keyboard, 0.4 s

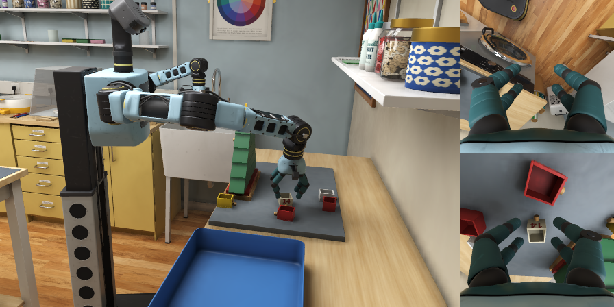R 196 460 1086, -1 97 23, -100 -1 0, 48, tips 18 -32 131, 19 32 131, -19 32 131, -19 -32 131. L -139 336 1686, -1 100 0, -37 0 93, 50, tips 19 33 131, 19 -33 131, -19 -33 131, -19 33 131. Base. Camera 1417, 1 30 95, 100 -2 0

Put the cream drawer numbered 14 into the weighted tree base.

R> w1 L> x1
